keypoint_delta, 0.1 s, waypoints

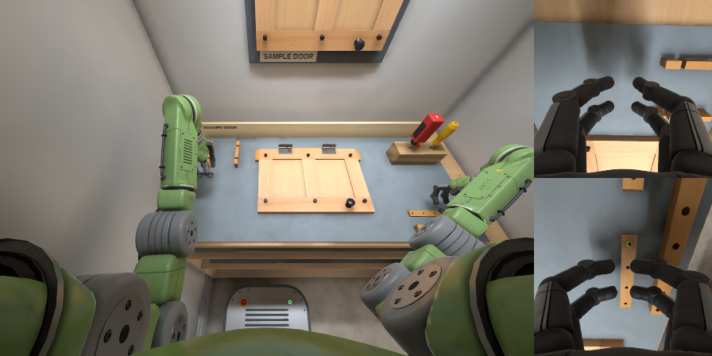R 610 633 300, -1 100 0, 6 0 -100, 16, tips 19 -16 131, 18 16 131, -18 16 131, -18 -15 131. L -220 581 430, 0 100 0, 0 0 100, 22, tips 19 19 146, 18 -19 147, -18 -20 147, -18 20 146. Base. Head 0 56. Camera 684, 0 83 56, 100 0 0

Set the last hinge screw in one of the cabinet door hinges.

R512503493504500505502500496t500499500i500500500m500499499r500501499 L499500500500500504500499495t500500500i500500501m500500500r500500500 B500500500 E499499
